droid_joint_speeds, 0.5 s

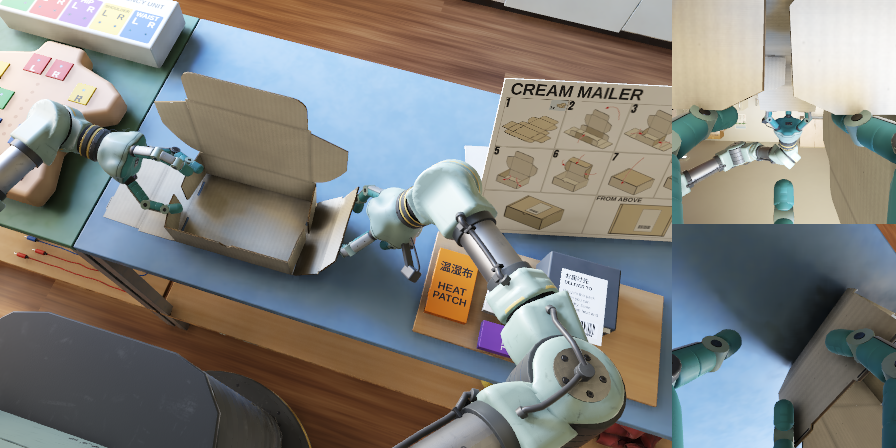R joints 73 51 -90 90 122 -73 -38, 511 -229 97, 0 43 -90, 0 90 43, 74, tips 0 -45 147, 39 22 147, -39 22 147. L joints 35 30 -35 68 145 -91 -121, 510 100 103, -4 -97 -25, 86 9 -50, 82, tips 0 49 147, 42 -24 147, -42 -25 146. Torso joints 346. Base. Camera 166 -278 921, 39 11 -92, 29 -96 1

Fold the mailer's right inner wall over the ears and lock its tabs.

[-0.06, -0.17, 0.09, 0.07, -0.04, 0.18, 0.11, 0.48, 0.000, 0.000, 0.000, 0.000, 0.000, 0.000, 0.000, 0.000, 0.000, 0.00, 0.00, 0.00, 0.00, 0.00, 0.00, 0.00, 0.27, 0.000, 0.000, 0.000, 0.002, -0.001, 0.000, 0.000, 0.000, 0.000, 0.000, 0.000, 0.000, 0.000]
